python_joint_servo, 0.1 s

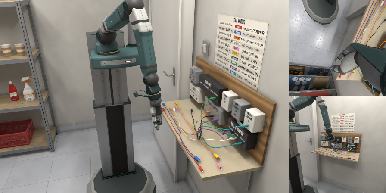R joints -24 54 113 -6 -130, 524 169 1035, 76 -17 -63, -52 44 -74, 6, tips 15 31 125, 16 62 125, 6 44 75. Torso joints 936. Base. Camera 1507 -105 1664, -89 20 -41, 23 97 -3
arm.servo_j([-0.419, 0.938, 1.979, -0.098, -2.273])
arm.gripper.move(0.006)
arm.move_thumb(0.015, 0.031, 0.125)
arm.move_index(0.016, 0.062, 0.125)
arm.move_middle(0.006, 0.044, 0.075)
torso.move(0.936)
base.move(0.000, 0.000, 0.000)

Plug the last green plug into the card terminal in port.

arm.servo_j([-0.420, 0.937, 1.981, -0.099, -2.272])
arm.move_thumb(0.015, 0.032, 0.125)
arm.move_middle(0.006, 0.044, 0.074)
base.move(0.049, 0.000, 0.001)
